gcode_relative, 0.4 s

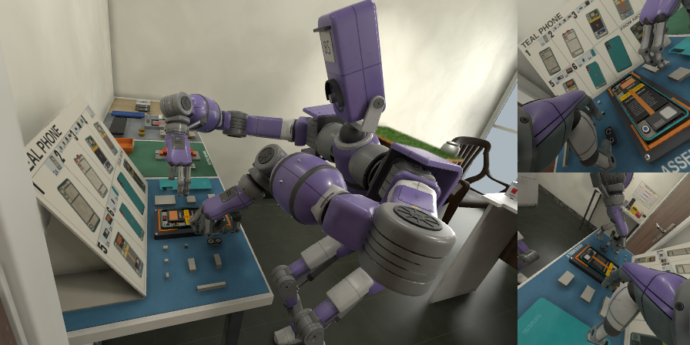R 561 -130 51, 1 -6 -100, 0 100 -6, 78, tips 15 1 124, 24 94 126, 6 94 125, -10 40 66. L 505 90 30, 3 0 -100, -100 1 -3, 25, tips 16 -19 106, 16 -74 108, 6 -44 75, -10 -40 66. Base. Camera 643 568 442, -38 -82 -42, -93 34 17

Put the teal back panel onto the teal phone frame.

T1 G91 G1 X-17.6 Y-53.9 Z-7.3 A3.7 B-0.2 C-0.1 S78.2
T2 G91 G1 X0.0 Y0.0 Z0.0 A0.0 B0.0 C0.0 S24.4
